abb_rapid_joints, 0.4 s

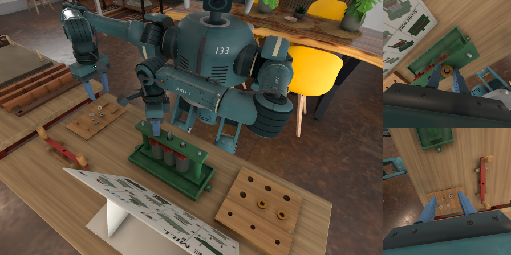R joints 133 79 -113 132 -72 99 -29, 308 -308 1026, 0 0 -100, 99 -16 0, 51. L joints 98 5 -87 102 98 -92 38, 342 -65 984, 1 -1 -100, -86 -51 0, 28. Torso joints 358. Base. Camera 740 201 1475, -66 -24 -72, -38 92 5
T_ROB_R: MoveAbsJ [132.7,79.2,-112.8,131.5,-71.6,99.2,-28.7], vmax, fine, tool0;
T_ROB_R: g_MoveTo 50.8;
T_ROB_L: MoveAbsJ [97.8,5.1,-86.6,101.8,97.9,-92.1,37.7], vmax, fine, tool0;
T_ROB_L: g_MoveTo 28.4;
Set_torso [358.1];
Set_base [0.0,0.0,0.0];

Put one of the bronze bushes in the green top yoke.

T_ROB_L: MoveAbsJ [97.2,5.0,-87.1,102.0,97.3,-91.6,37.7], vmax, fine, tool0;
T_ROB_L: g_MoveTo 0.3;
Set_base [-0.2,0.0,0.0];
